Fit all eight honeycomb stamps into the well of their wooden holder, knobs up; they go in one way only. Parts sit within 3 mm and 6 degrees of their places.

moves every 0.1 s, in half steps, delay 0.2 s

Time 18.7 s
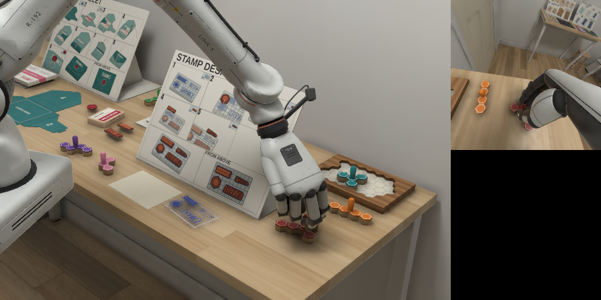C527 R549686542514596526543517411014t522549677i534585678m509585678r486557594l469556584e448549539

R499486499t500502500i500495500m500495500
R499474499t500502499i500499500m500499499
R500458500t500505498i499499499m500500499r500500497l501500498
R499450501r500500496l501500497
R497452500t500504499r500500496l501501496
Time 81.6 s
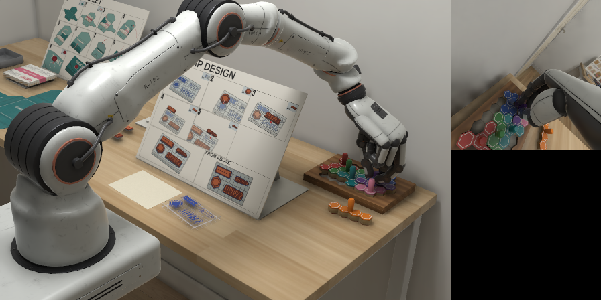C527 R595684584497600502585503448005t522552676i534579678m509578677r486558586l469557578e497582529

R499500499
hold
hold
hold
R500498497t500502500
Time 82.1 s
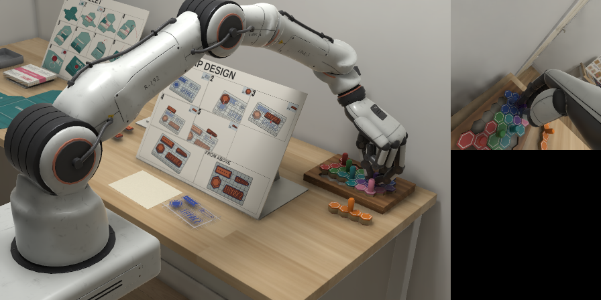C527 R595685584497600502585503448005t522552676i534579678m509578677r486558586l469557578e497582529

Rt500501500i500499500m500499500
Rt500499500i500501500m500501500
Ri500502500m500502500
Rt500498500i500503500m500503500
Rt500498500
hold
Ri500502500m500503500r500500503l500500502
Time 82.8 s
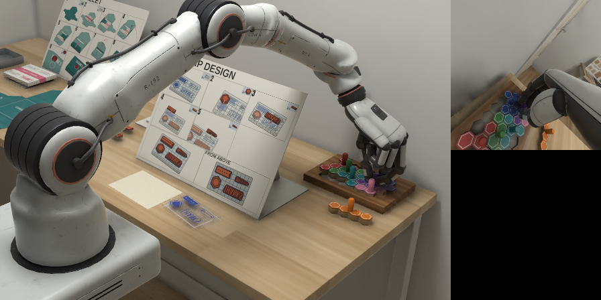C527 R595685584497600502585503448010t522550676i534582678m509581678r486558586l469557578e497582529

Rl501498504
Rr500500503l501498504
Rr500500503l501499504
Rr500500503
Rr500500503
R499496499
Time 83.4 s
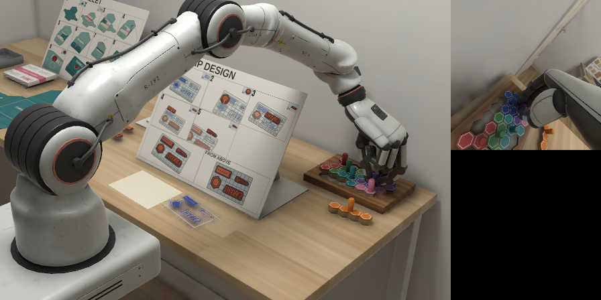C527 R595685584497600502585503448013t522549676i534584678m509584678r486558591l470555583e497582529

R499484499
R499466499
R497448494503498500500
R493440487504496502500t500496500i500503500m500503500
R482450468510488505500
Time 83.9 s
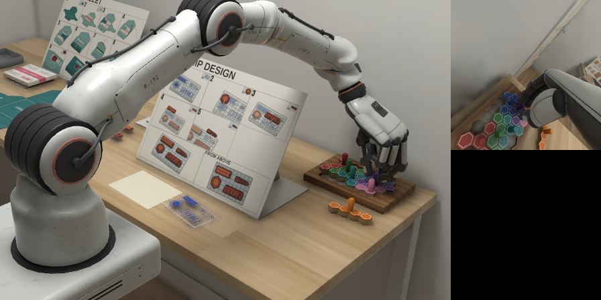C527 R595682584497600502585503448013t522549676i534584678m509584678r486558593l470555584e497580528

R469466452517482509500
R463480439522482512500
R460484436524482511500
R459488435522480512500
R456492434522480515500
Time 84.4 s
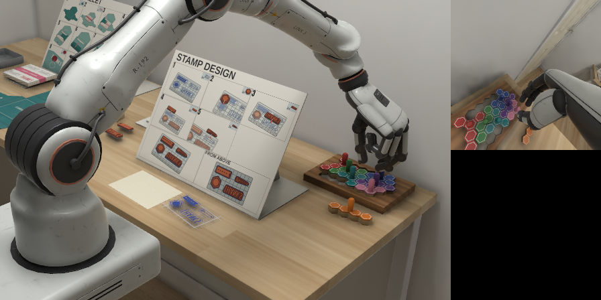C527 R589671575491599513590513460020t522545676i534587678m509587678r486558593l470555584e491560516

R460498439521484514500
R465504448516488512500
R477516467511492509500
R489526483
R496524493
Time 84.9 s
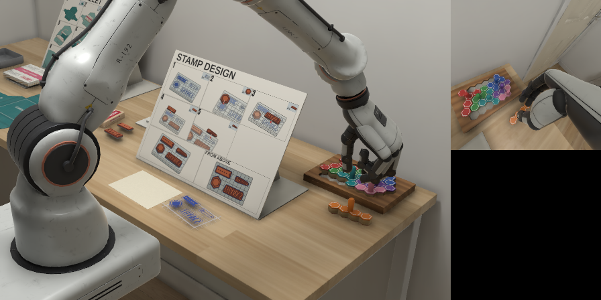C527 R578670561478593528593529479020t522545676i534587678m509587678r486558593l470555584e486546500

R497514497
R497506500
R497504500
hold
hold
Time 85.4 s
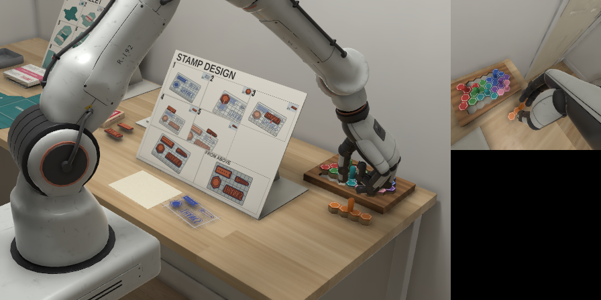C527 R577675559476592530593531481020t522545676i534587678m509587678r486558593l470555584e487547499

hold
R499518499
R500540500
R497550500
R497546500t500503500i500497500m500498500
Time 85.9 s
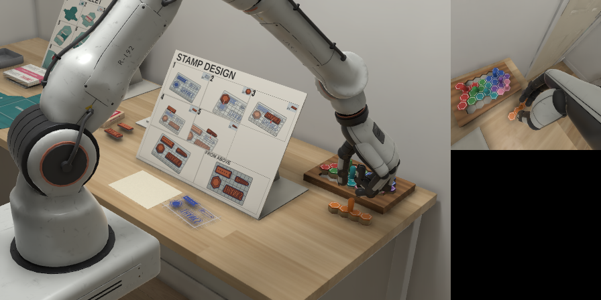C527 R576678559475592530593531481020t522545676i534587678m509587678r486558593l470555584e488548500

R497534497t500505500i500495500m500495500
R499522499
R499508499t500504500i499495500m500495500
Rt500504500i499495500m500495500
R499486499i500495500m500495500
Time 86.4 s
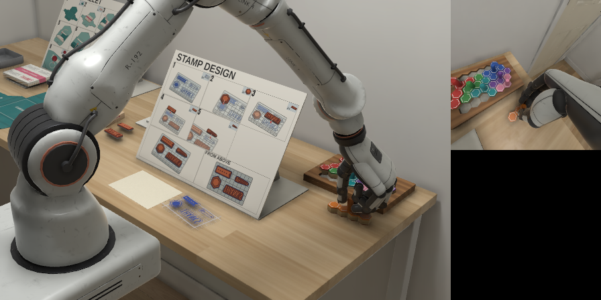C527 R577688559475592530593531481011t522550676i534582678m509583678r486558593l470555584e492552502

R499474499t500502499i500499499m500499499
R499458499t500503498r500500497l500501497
R500450500t500505499i499497499m500499500r500500496
R500452500r500500496l501500496
R500462500r500501496l501501497
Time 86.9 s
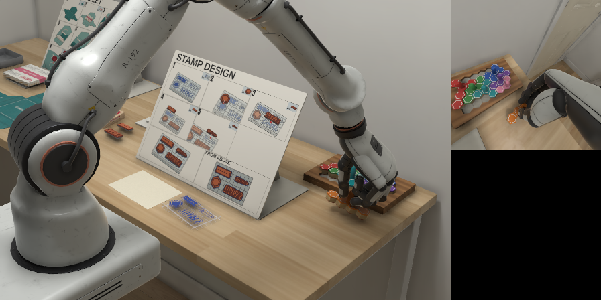C527 R576684559476592530593531480007t521552676i534580678m509579677r486558593l470556584e490550501

R499480499t501504499
Rr500501498l500501498
Rm499498499
hold
R499496501
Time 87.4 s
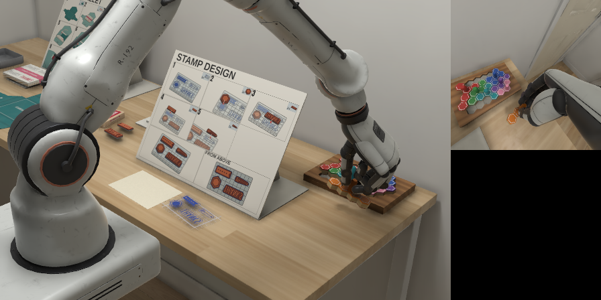C527 R577676559476592530593531481005t521553676i534579678m509579678r486559587l470557578e488547500

R502484511
R508472523497500497500
R514458539496502493500
R519452556495504491500
R526460579492506491500
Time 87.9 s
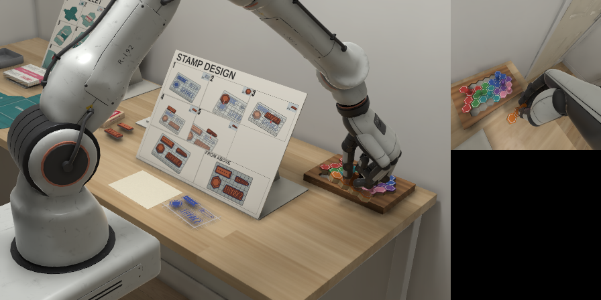C527 R578672562477593529593529480004t521553676i534579678m508578678r486559586l469557578e487547501

R533474595489508488500
R537486605486510485500
R535492606488512484500
R531500599489512485500
R530504592489510485500
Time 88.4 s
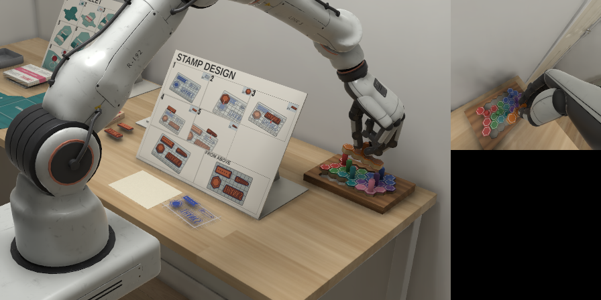C527 R587664586489597521594517470004t521553676i534579678m508578678r486559586l469557578e489556513

R523522569492508488500
R512550540
R505562514500502494500
R500552503502500496500
R499532499
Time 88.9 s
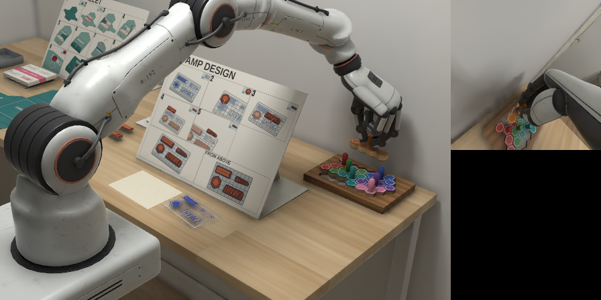C527 R594672604498599514592507462004t521553676i534579678m508578678r486559586l469557578e494578530

R499520496
R500510497
R500504497
R500500497
hold
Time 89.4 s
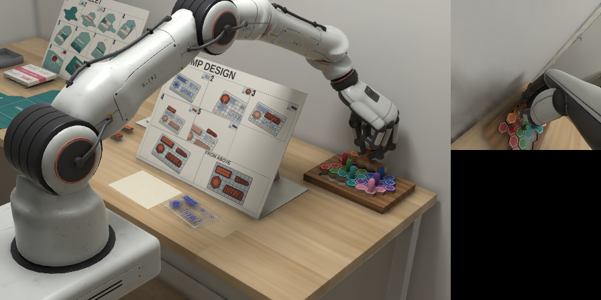C527 R594679604499599514593506463004t521553676i534579678m508578678r486559586l469557578e494581531

hold
R499500499500496497500
R497502500499492493500
R496508501500494494500
R496514498
R499516496
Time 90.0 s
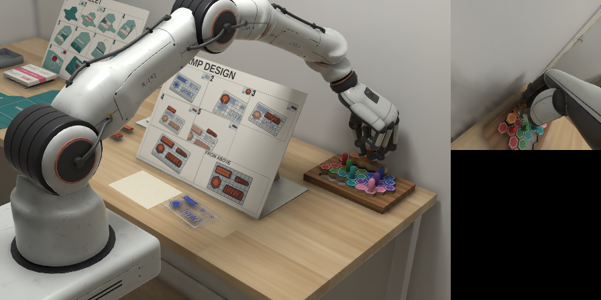C527 R594680604501599514594504465004t521553676i534579678m508578678r486559586l469557578e494580531

R500510497
R500508497
R499508499
R499506499
R499504499
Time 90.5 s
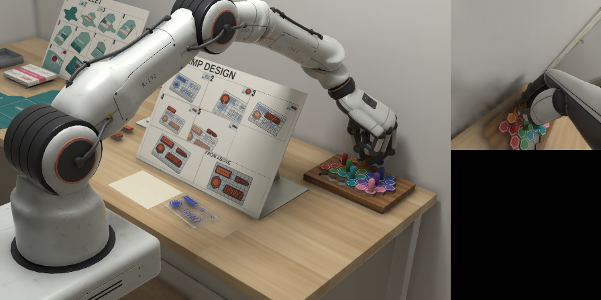C527 R594683604502599514594503466004t521553676i534579678m508578678r486559586l469557578e494581531

hold
R499502499
R499500499
hold
hold
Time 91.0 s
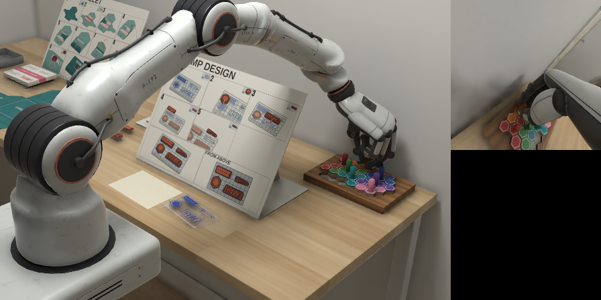C527 R594685604502599514594503466004t521553676i534579678m508578678r486559586l469557578e494582531

Rt501501500i500498500m501500500
Rt500499500i500499500m500499500
Ri500501500m500501500
Rt500498500i500502500m499502500
Rt500498500i500503500m500503500
Rt500497500i500503500m500503500
Rt500498500i500503500m500504500r500500502l500499501
Rm500503500r500500503l500500502
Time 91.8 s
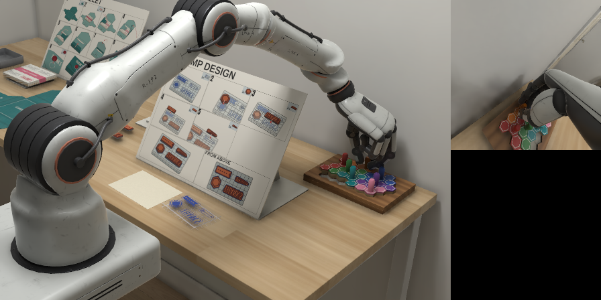C527 R594685604502599514594503466010t521550677i534582679m508581678r486559586l469557578e494582531

Ri500501499l500500502
Rr500500503l500500502
Rr500500503l500500502
Rl500500502
Rr500499502l501500502
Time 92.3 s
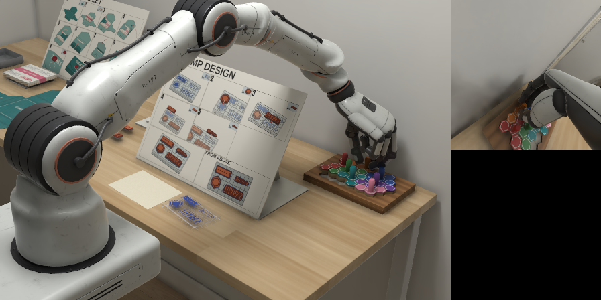C527 R594685604502599514594503466014t521549677i534584678m508584678r486558590l469557580e494582531

Rr500499502
Rl501499501
R499490499l500499501
R499474499l500499501
R493454501500498500500
R481440509499496501500
R458446522498490504500t500497500i500503500m501503500
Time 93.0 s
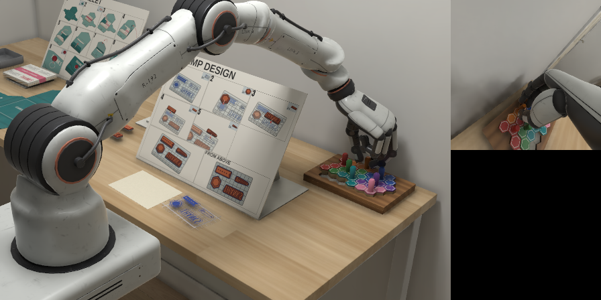C527 R594684604502599514594503466014t521549677i534584678m508584678r486557594l469556584e494581531

R430466540498482510500
R413484550498476513500
R409488554495474513500m500501500
R409488554495474513500
R409490554497476511500
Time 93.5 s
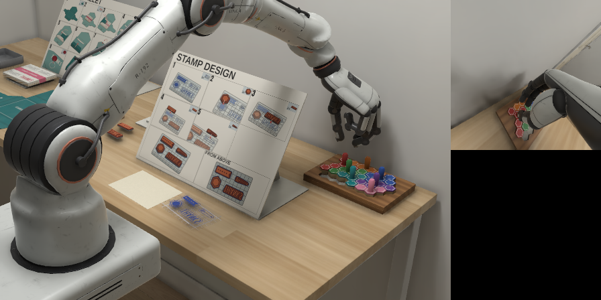C527 R580672612495599513597508478019t521546677i534587678m509587678r486557594l469556584e488572531

R407492553497476511500
R406492554497474514500
R410492553495474513500
R407494553495474513500
R407496553495474513500
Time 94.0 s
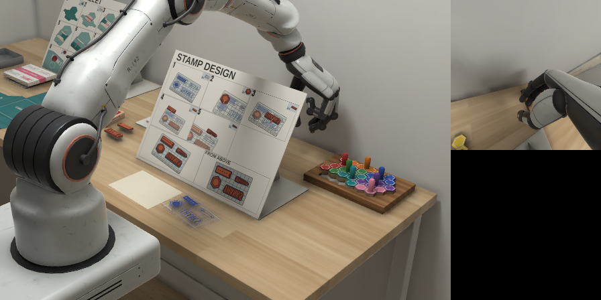C527 R554670627483598506599517501020t521546677i534587678m509587678r486557594l469556584e479569535

R407496553494474511500
R413498550494476511500
R425502542495478510500
R446510530498484507500
R467520517498490504500
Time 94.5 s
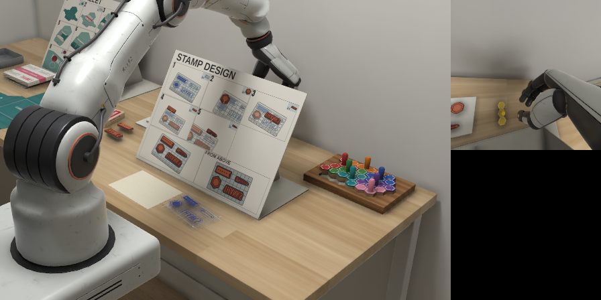C527 R531669640474596495594526521020t521546677i534587678m509587678r486557594l469556584e472574542

R484524506500496503500
R497518500
R500510497
R502504496
R500502497
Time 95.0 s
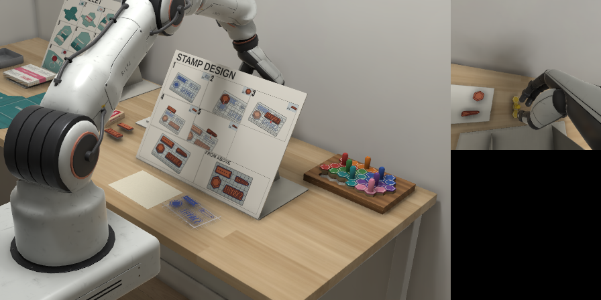C527 R520674646471595490590531530020t521546677i534587678m509587678r486557594l469556584e470579546

hold
hold
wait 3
R502496496
hold
hold
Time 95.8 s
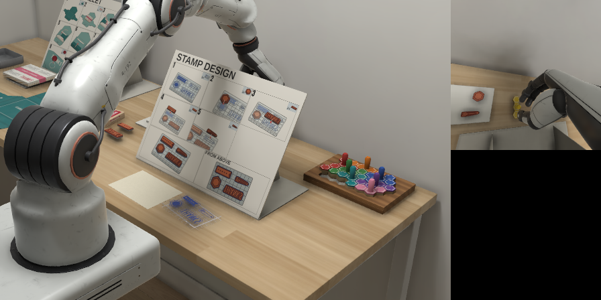C527 R520675646471595490590531530020t521546677i534587678m509587678r486557594l469556584e471579546

hold
R500514494
R499532493
R499544493
R500542497t500503500i499498500m500497500
R500534497t500505500i499496500m500495500
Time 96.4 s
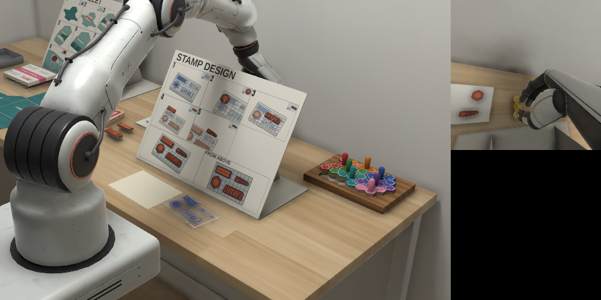C527 R520678646471595490590531530020t521546677i534587678m509587678r486557594l469556584e471579546

R500524497i500496500m500495500
Rt500504500i500496500m500495500
Rt500504500i500496500m500495500
R500486497t500504500i500496500m500495500
R500474497t500501500i500499500m500499500
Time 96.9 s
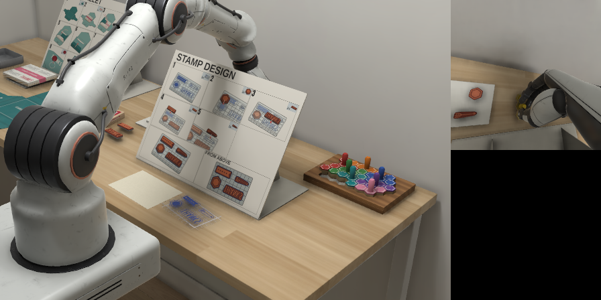C527 R520687645471595490590531530010t521551677i534583678m509581678r486557594l469556584e472583547

R500456497t500504498i499499499m500499498r500500498l501500499
R500448497m500500499r500500496l501501497
R500452497t500505499i500497500m500498500r500500496l501501496
R500464497i500496500r500500496l500500496
R500478497i500496499r499501497l500500497
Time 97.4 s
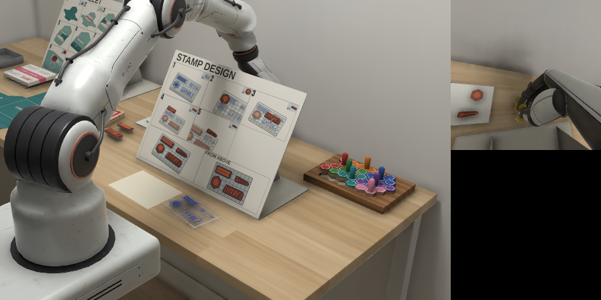C527 R520681646471595491590531530006t521553676i533582678m509579677r486557593l470556583e471579546

Rr499501497
hold
hold
R507486493500494500500
R517474489501486499500
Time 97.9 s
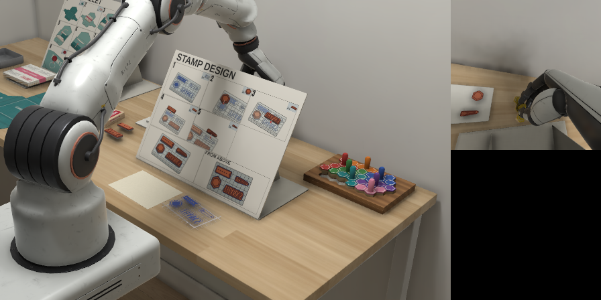C527 R520675645471595490590531530004t521554677i534581678m509578678r486558587l469557578e471578545

R529464484503480497500
R535460479504476496500
R542458472506470497500
R547462465506464497500
R550472460507464496500
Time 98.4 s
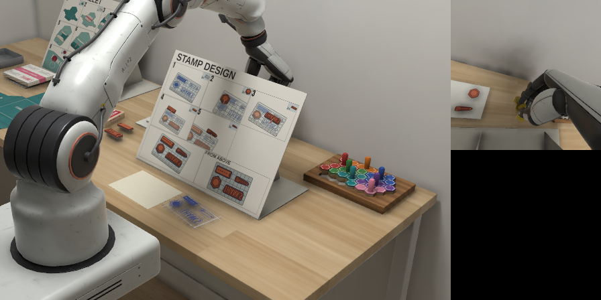C527 R526669643474596488586528543004t521554677i534581678m509578678r486558586l469557578e472573541

R549482455507464496500t502504499i499497499
R546490452507464496500
R546494452507464496500
R546494450507464496500
R547496448507464499500
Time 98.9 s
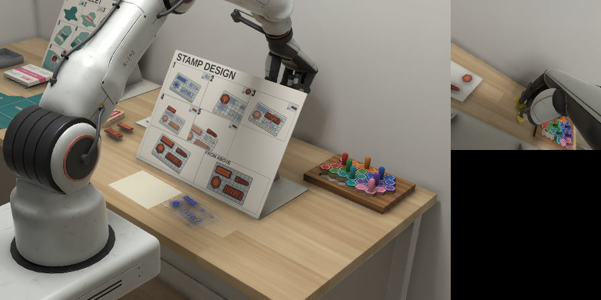C527 R538663633482597485569523568004t521554677i534581678m509578678r486558586l469557578e478563532

R546496447507464499500
R545498445509464498500
R543498447510464499500
R543498447508464500500
R545500445508464500500
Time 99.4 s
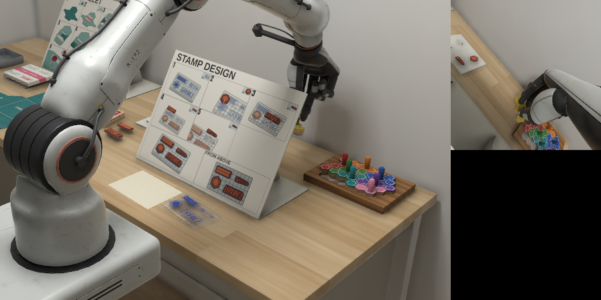C527 R552662619492599487539515591004t522553677i534581678m509578678r486558586l469557578e484560523

R543502444510464502500
R542504442510464502500
R542506442510464502500
R541508444511464503500
R539516445511466503500
